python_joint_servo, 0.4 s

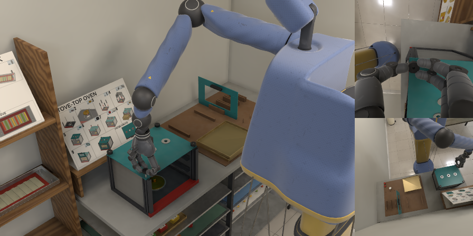R joints 105 -14 -118 99 -57 9 -158, 544 301 244, 0 1 -100, 100 1 0, 15, tips 0 -22 159, 15 16 160, -15 14 160. Torso joints 904. Base. Camera -581 1253 1440, 59 -60 -54, -72 -69 -2
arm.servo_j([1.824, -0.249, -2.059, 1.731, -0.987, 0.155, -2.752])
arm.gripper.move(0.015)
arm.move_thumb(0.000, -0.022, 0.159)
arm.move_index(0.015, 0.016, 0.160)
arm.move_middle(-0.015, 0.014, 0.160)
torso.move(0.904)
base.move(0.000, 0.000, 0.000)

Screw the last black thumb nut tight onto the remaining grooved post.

arm.servo_j([1.823, -0.248, -2.060, 1.736, -0.986, 0.151, -2.749])
arm.gripper.move(0.000)
arm.move_thumb(0.000, -0.013, 0.157)
arm.move_index(0.015, 0.001, 0.149)
arm.move_middle(-0.015, 0.004, 0.154)
